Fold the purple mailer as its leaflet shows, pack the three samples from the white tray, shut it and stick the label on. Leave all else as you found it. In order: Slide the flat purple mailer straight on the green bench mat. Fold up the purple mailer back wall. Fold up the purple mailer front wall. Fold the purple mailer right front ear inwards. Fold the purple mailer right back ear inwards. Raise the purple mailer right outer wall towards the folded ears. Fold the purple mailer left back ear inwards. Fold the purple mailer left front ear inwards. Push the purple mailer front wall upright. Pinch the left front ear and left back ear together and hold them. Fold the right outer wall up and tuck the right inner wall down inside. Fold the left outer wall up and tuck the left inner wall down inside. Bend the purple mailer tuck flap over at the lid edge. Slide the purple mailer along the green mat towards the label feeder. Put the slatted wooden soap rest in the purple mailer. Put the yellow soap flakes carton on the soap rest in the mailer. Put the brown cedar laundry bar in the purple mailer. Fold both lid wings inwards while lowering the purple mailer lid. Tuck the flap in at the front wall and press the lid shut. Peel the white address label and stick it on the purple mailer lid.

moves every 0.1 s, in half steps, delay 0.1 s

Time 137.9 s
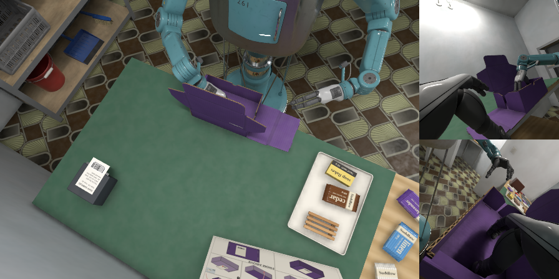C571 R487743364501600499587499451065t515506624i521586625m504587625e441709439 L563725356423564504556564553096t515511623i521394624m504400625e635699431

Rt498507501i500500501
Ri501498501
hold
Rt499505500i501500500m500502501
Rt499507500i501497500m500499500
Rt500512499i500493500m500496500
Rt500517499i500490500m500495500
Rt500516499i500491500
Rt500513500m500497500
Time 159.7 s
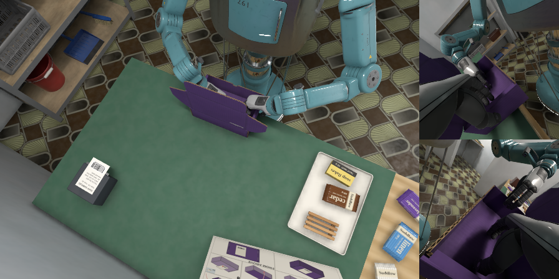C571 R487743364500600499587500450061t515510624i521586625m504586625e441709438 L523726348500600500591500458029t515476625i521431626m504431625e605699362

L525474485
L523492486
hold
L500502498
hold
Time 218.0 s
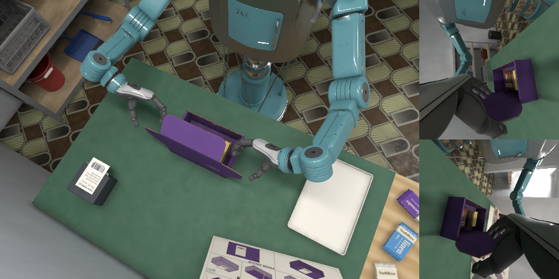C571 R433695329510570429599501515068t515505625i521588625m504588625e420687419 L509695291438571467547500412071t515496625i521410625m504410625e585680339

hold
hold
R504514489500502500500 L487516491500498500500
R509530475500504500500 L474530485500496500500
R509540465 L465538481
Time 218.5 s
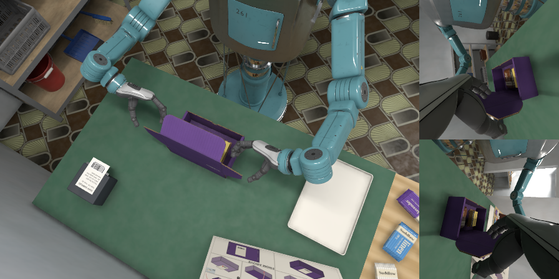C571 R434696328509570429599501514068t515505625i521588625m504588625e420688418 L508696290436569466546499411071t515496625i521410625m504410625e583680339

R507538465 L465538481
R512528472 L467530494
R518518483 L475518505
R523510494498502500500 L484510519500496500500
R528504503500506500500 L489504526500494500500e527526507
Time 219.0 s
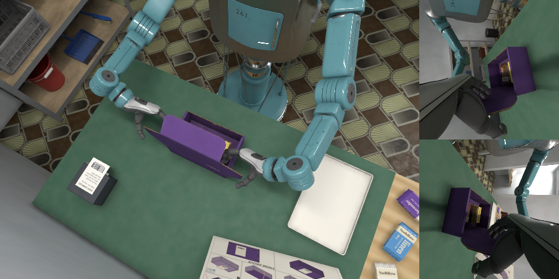C571 R437704321509570429599501513068t515505625i521588625m504588625e425688414 L499704287437569466547499412071t515496625i521410625m504410625e575680339

R529500508500516500500 L494500531500486500500e539532510
R528500512500522500500 L496500532500478500500
R525500509500526500500t500503500 L495500527500474500500t498497500
R517500505500526500500t499504500 L492500519500474502500t498495500
R510500500498516500500 L492500511502484502500t498494500
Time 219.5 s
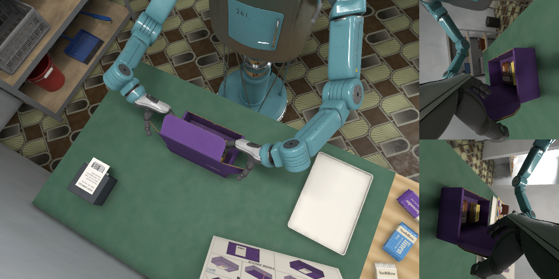C571 R443705323498570428600501498071t516502624i521588625m504588625e425695419 L498705294443569456560498420075t517500624i521410625m504410625e584688342

R504500499500506500500t499504500 Lt498494501
Rt499504500 Lt498494501
R502500500500500500500 L498500502500500500500t498494501
hold
Lt499494500
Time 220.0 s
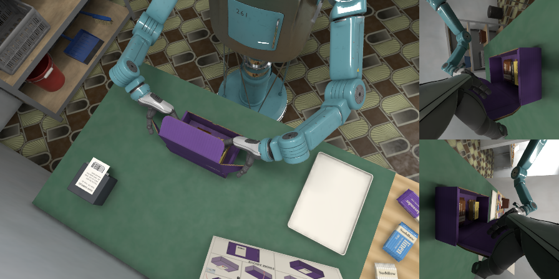C571 R443705323492569428600501490068t515505624i521588625m504588625e425697421 L498705295446569452566499424072t515498624i521410625m504410625e587690344

R500500498
R500500498500502500500t499503500i500496500m500497500 L496500501500498500500t500498500i500503500m500503500
R502500498500512500500t500502500i500494500m500495500 L496500501500488500500t500501500i500506500m500505500
R504500501500522500500i500494500 L495500503500478500500m500505500
R506500501500526500500i500494500m500495500 L497500506500474500500i500506500m500505500
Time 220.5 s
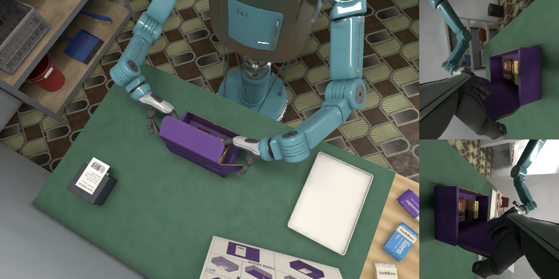C571 R443705323490569428599501487064t515506624i521585625m504585625e425698422 L498705295447569450568500427069t515497624i521413625m504413625e587691344

R506500501500528500500i500495500m500495500 L497500506500474500500i500505500m500505500
R506498501498528500500i500495500m500495500 L499500506500472500500i500505500m500505500
R506500503498528500500i500495500m500495500 L499500506500472500500i500505500m500505500
R507500503500524500500i500495500m500495500 L497498507500476502500i500505500m500505500
R509500504500520500500i500495500m500495500 L496498509498478502500i500505500m500505500
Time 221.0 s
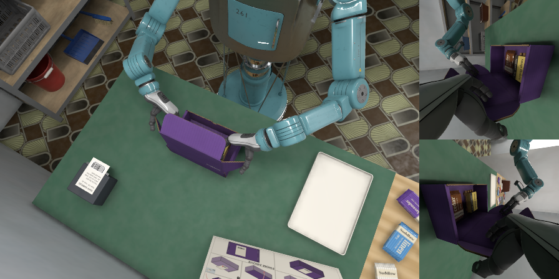C571 R444705323473569432593500463056t516506624i521577625m504578625e427702425 L498705296461569439584500446063t515499624i521421625m504420625e591694346

R512500502500518500500i500496500m500496500 L496500509498480500500i500505500m500505500
R513500505500518500500i500496500m500496500 L496500511500482500500i500505500m500505500
R513500505500518500500i500496500m500496500 L496500511500484500500i500505500m500505500
R512500502500518500500i500496500m500496500 L494500511500484500500i500505500m500505500
R514500501498514500500i500496500m500496500 L491500513500486500500t500499500i500505500m500505500
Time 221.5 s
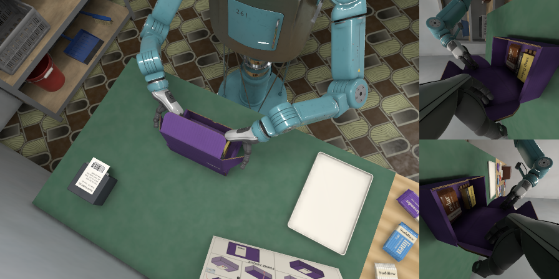C571 R446705325462569438585500448049t515507624i521570625m505571625e430705425 L498705298471568433592500461055t515498624i521429625m504428625e591697348

R516500501498508500500i500496500m500496500 L491500515500490500500i500505500m500505500
R516500501500506500500i500496500m500496500 L491500515500494500500i500505500m500505500
R516500501500506500500i500496500m500496500 L491500513498494500500i500505500m500505500
R516500499500506502500i500496500m500496500 L489500512500494500500i500505500m500505500
R515500499i500496500m500496500 L489500512500496500500i500505500m500505500
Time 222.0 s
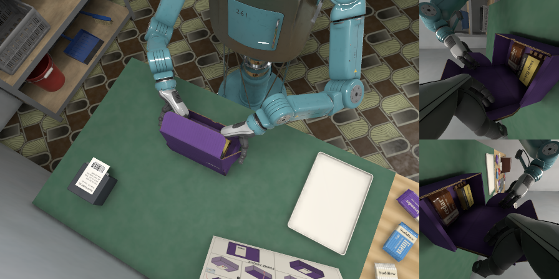C571 R450705325457568440581499441042t515507624i521564625m505565625e433707424 L496705301477568430595501469046t515498624i521437625m504436625e589699349

R513500498500502500500i500496500m500496500 L490500510i500505500m500505500
R513500498i500495500m499496500 L493500507i500505500m500505500
R510500500i500495500m499496500 L493500507i500505500m500505500
R508500500i500495500m500495500 L493500507i500505500m500506500
R507500497i500495500m500495500 L493500505498498502500i500506500m500506500
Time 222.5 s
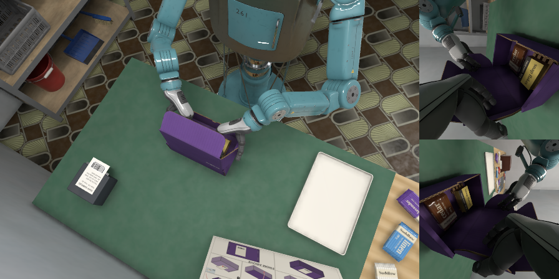C571 R453705324456568441580499440036t515507624i521557625m504559625e435708423 L494705304478568430595501470039t515498624i521444626m504444626e587700350

R507500497i500495500m500495500 L493500503t500489500i500504498m500502498
Rm500495500 L497502504500500500500t501475499i499511494m500504496
R502500502498502502500t500514500i500495498m500499499 L500502502t502463495i498517490m500507495
R500500502t501527497i499489494m501496497 Lt502466493i499515491m501507496
R500502502t503537492i499483490m501493495 L502500500t502471491i499511495m501509497
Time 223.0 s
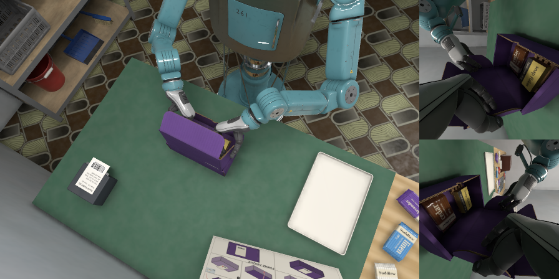C571 R454705324456567441579499439027t515509624i521550625m504552625e436708423 L493705304478567429596501471008t516478623i520458620m504451622e587701350

R500500500t503534490i499485491m501492495 Li498514494m501510498
Rt503528490i499488494m500491496 Lt503476491i498516492
Ri498484492m500493498 Lt503473490
Ri498481491m500494500 Lt504469488
Rt503529489m501494499
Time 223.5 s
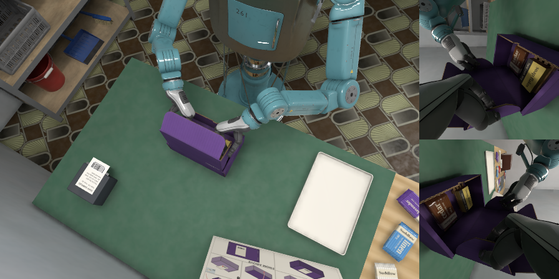C571 R454706325455567441579499439000t516529622i520542621m504542620e436708423 L493705305478567429596501471000t515473623i520462620m504459622e587700350

Rt503531488
Rt504533487
R502502500 L500502500498500502500
R506510513493500503500 L504510513491502506500
R511518527484502507500 L508520524484504509500
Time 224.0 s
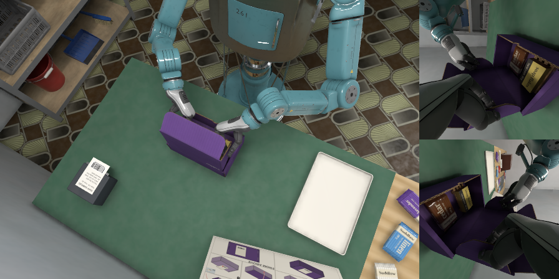C571 R454705325455567441579499439000t515528623i520540622m505540621e436708423 L493705305477567429596501471000t515473623i520462621m504459622e587701350

R514526533478502510500 L510530531479504514500
R516532534473500511500 L512536531475502515500
R516540532471500513500 L513542529472502517500
R515544527471500513500 L512544525474502517500
R514546523471498513500m501494497 L510546520477502516500
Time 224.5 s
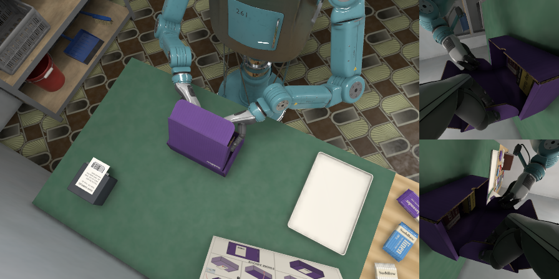C571 R457711332449549430579494439000t515528623i520540622m505540621e438718439 L496711311468548418594507468000t515473623i520462621m505460621e597711361

R513546519473498511500 L507546516477502514500
R510544514478498510500 L506544511479502512500
R508540510482498509500 L504538509484502511500
R505526505 L501524504491500506500t504470488i498516490
R502514502
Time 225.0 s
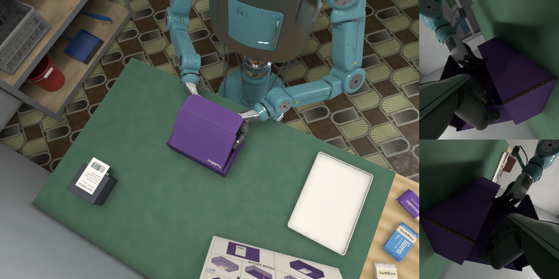C571 R459720336446526420580488442000t514528623i520540622m505540622e446725455 L498720316462526411593512464000t515473623i520461621m505460621e603719376

R500506500500500498500
hold
hold
Lt503477493i498513492m501503498
R502506500 Lt501492498i499504497m500501499
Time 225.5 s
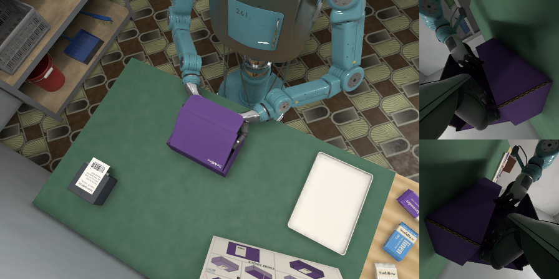C571 R459721336446524420580487442000t514528623i520540622m505540622e447725456 L498721316462524411593512464000t515473623i520461621m505460621e603720377

Lt500501500i500499500m500499500
Rt507532487i498483489m501494496 Li500499501
Lt500501499i499498501m500498500
Lt500501499i500498501m500497500
Lt501503500i500492502m499491502
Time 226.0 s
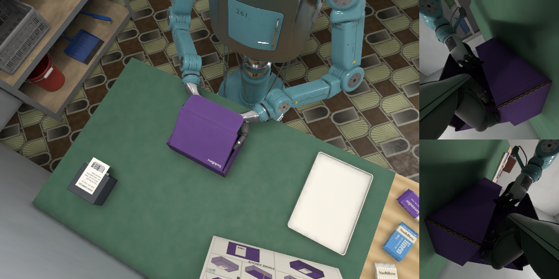C571 R459721336446525420580487442000t514528623i520540622m505540621e447725456 L498721316462525411593512464003t515477623i520459622m504458621e603720377

Lt501507500i501477504m499479503
Lt501512501i501473503m499475503
Lt501517500i500476501m500475502
Lt500512500i500481500m501483501
Lt500503500m501489501
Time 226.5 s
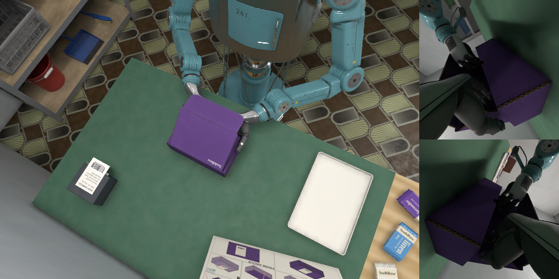C571 R459721336446525420580487442000t514528623i520540622m505540621e447725456 L497721316462525411593512464048t516493624i521430625m503429625e603720377

Lt500496500
Rt507532487m501493495 Lt500494500
Lt500494500i500499500
Lt500495500
L502500502t500496501
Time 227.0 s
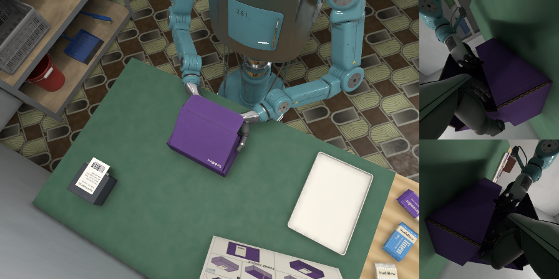C571 R459721336446525420580487442000t514528623i520540622m505540621e447725456 L497721316462525411593512464052t515489624i521421625m504421625e603720377

L511498514496500489500
L523496529494500478500
L537492540498506479500
L549488540505510483500
L564484525518512489500
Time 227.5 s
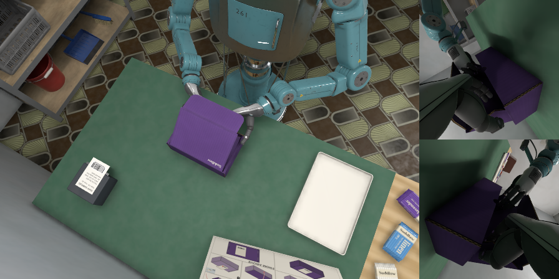C571 R459721336446525420580487442000t514528623i520540622m505540621e447725456 L503720322463528411592500462049t515486625i521421625m504421625e608718377

L574482506530508494500
L574480486536502495500
L564480474536494493500
L546474470536488495500
L531470475536484495500
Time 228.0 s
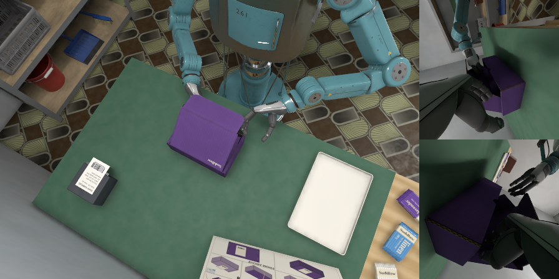C571 R460721336446525420580487442000t514528623i520540622m505540621e447725456 L521716322465553423592504461049t515486625i521421625m504421625e627699368

L516466481535482497500
Rt508532487 L505464485533480496500
L496462489533480498500
L492460490531480498500
L492460490531478498500
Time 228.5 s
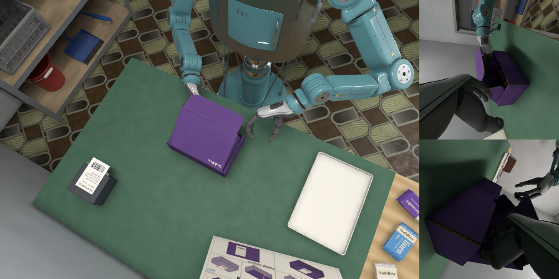C571 R460721336446525420580487442000t515528623i520540622m505540621e447725456 L524708318478576439597511479049t515486625i521421625m504421625e624693360

L492460490531478498500
L490460488531478498500
L490460490533478498500
L489460492533478500500
L487462493530478502500
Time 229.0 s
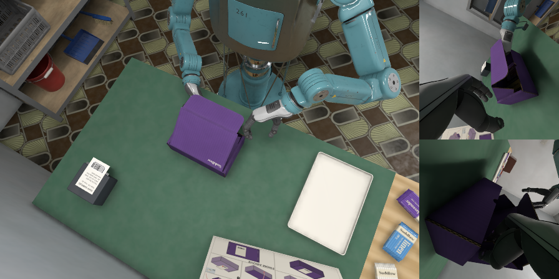C571 R460721336446525420580487442000t515528623i520540622m505540621e447725456 L522698317490591461599512503049t515486625i521421625m504421625e612690350

L478466498529478506500
L469472504529478510500
L459480512524478515500
L449486521521478520500
L442490527518478524500
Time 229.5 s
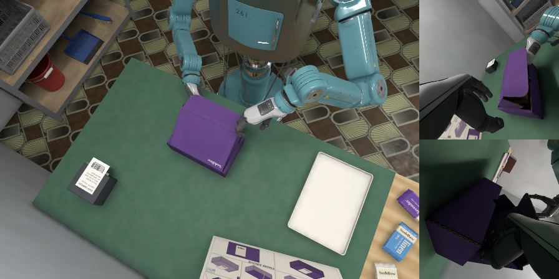C571 R460721336446525420580488442000t515528623i520540622m505540621e447725456 L514690319488598483595516526049t515486625i521421625m504421625e601688345

Rt509532487i497482488m501492494 L437492529515476525500
L437494531515476525500
L437494531517478526500
L437494533517478528500
L437494533515476527500
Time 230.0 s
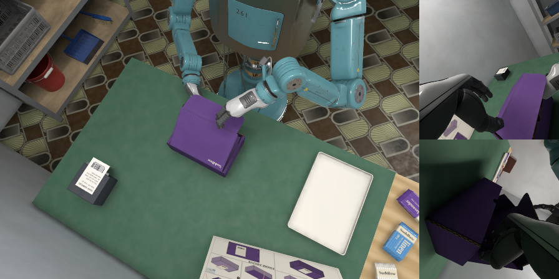C571 R460721336446525420580488442000t515528623i520540621m505540621e447725456 L497688327468595494581531549049t515486625i521421625m504421625e589695347

L439498531515476525500
L444502528514478523500
L459522521511486516500
L480540510504494509500
L495542503501498504500
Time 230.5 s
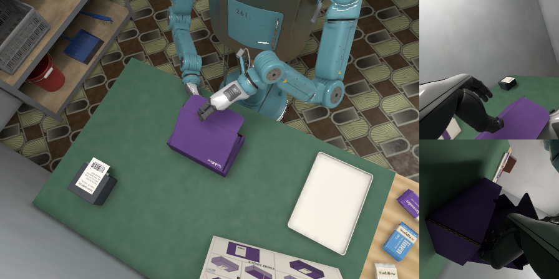C571 R459721336446525420580487442000t515528623i520540621m505540621e447725456 L482690334451587498565538566049t515486625i521421625m504421625e578704354

L500532500
L500518498
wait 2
L500500500
Rt507525492i498486491m501494496
Rt502509499i499495498m500498499
R500504500t500499500i500501500m500501500
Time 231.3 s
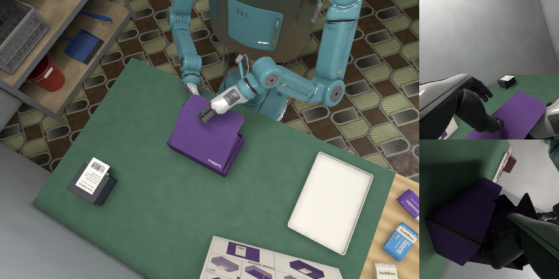C571 R460721336446525420580488442000t515528623i520540621m505540621e447725456 L482696335450587498564539567049t515486625i521421625m504421625e580708357

Ri500501501
Rt501499499i500502501m500502500
Rt501499499i500503501m500503500
Rt501497500i500508501m499509501
Rt501493500i501523503m499516502
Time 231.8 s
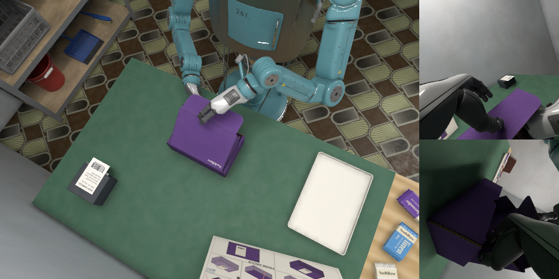C571 R460722336446525420580488442003t514524623i520542622m505542621e447725456 L482696335450587498564539567049t515486625i521421625m504421625e580708357

Rt501488501i501524503m499526504
Rt501483500i500522501m500527503
Rt501481499i500523500m500525502
Rt500484500i500523500m500519501
Rt500493500m500513500
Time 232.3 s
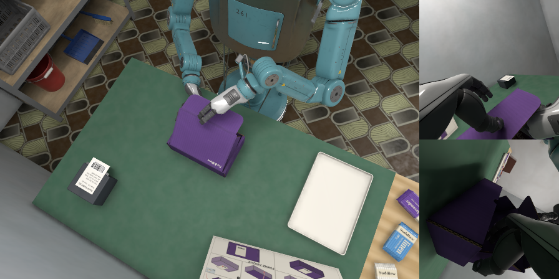C571 R460722336446525420580487442054t516505624i521573625m504576625e447725456 L482696335450587498564539567049t515486625i521421625m504421625e580708357

Rt500501501 Lt499500499
R502500502502500502500t500504500m500504500 L500500500
R509498516506502509500t500505500
R514494533513502517500t500505500
R516492552516496513500
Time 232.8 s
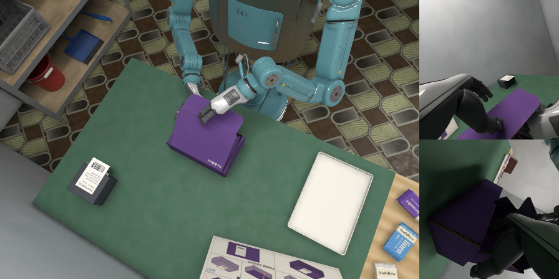C571 R460722338445525420580491441073t515501624i521589625m504589625e447725457 L482696335450587498564538567049t515485624i521421625m504421625e580708357

R508488563517492505500
R489486569520490490500
R469482567522492480500 Lt500500501
R451482556523498474500
R441484542526502472500e430448523
